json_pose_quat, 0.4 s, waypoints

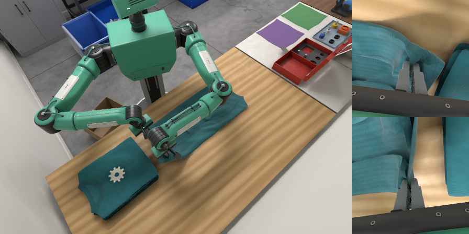R 470 -120 917, -5 9 -99, 39 -92 -10, 4. L 617 -44 919, -4 9 -100, 37 -92 -10, 5. Base. Camera 1010 -50 1900, -51 9 -86, 29 95 -7
{"right": {"position": [0.470, -0.120, 0.917], "rotation": [0.049, -0.979, -0.197, 0.013], "gripper": 0.004}, "left": {"position": [0.617, -0.044, 0.919], "rotation": [0.047, -0.981, -0.190, 0.012], "gripper": 0.005}, "base": [0.000, 0.000, 0.000]}

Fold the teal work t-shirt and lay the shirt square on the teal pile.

{"right": {"position": [0.466, -0.113, 0.926]}, "left": {"position": [0.614, -0.038, 0.928], "gripper": 0.004}}
